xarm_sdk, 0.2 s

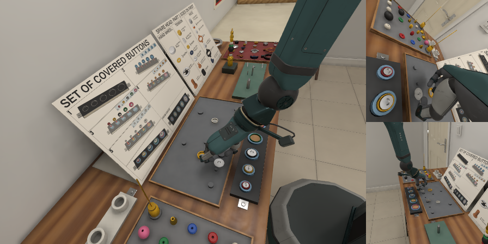R 427 377 30, 19 -8 -98, 50 87 2, 18, tips 17 23 106, 17 70 108, 6 43 74. Camera 253 643 474, 55 -49 -68, -74 -67 -12
arm.set_servo_cartesian([427.5, 376.6, 30.2, 178.7, 12.0, 150.0])
arm.set_gripper_position(164)
arm.move_thumb(16.7, 23.3, 106.1)
arm.move_index(17.0, 70.3, 107.7)
arm.move_middle(6.1, 43.2, 73.9)

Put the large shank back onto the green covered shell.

arm.set_servo_cartesian([426.8, 376.2, 27.6, 178.5, 12.2, 149.9])
arm.set_gripper_position(163)
arm.move_thumb(16.6, 23.2, 106.1)
arm.move_index(17.1, 70.3, 107.7)
arm.move_middle(6.1, 43.5, 73.5)
